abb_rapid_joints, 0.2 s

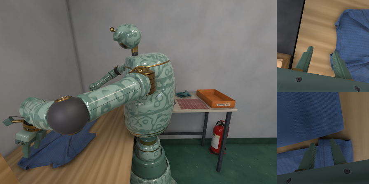R joints 72 72 -94 98 96 -80 -26, 409 -448 834, -1 -9 -100, -99 17 0, 32. L joints 94 50 -98 100 -130 78 23, 559 252 963, 34 -5 -94, -17 -99 -1, 44. Torso joints 345. Base. Camera 148 773 1357, -12 -94 -31, -99 14 -4
T_ROB_R: MoveAbsJ [71.7,72.1,-93.5,98.2,96.1,-80.1,-26.4], vmax, fine, tool0;
T_ROB_R: g_MoveTo 32.1;
T_ROB_L: MoveAbsJ [93.8,49.7,-98.2,99.5,-130.0,77.6,23.0], vmax, fine, tool0;
T_ROB_L: g_MoveTo 43.9;
Set_torso [345.1];
Set_base [0.0,0.0,0.0];

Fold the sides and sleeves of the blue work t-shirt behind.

T_ROB_R: MoveAbsJ [71.2,71.8,-93.6,97.7,95.5,-79.3,-26.7], vmax, fine, tool0;
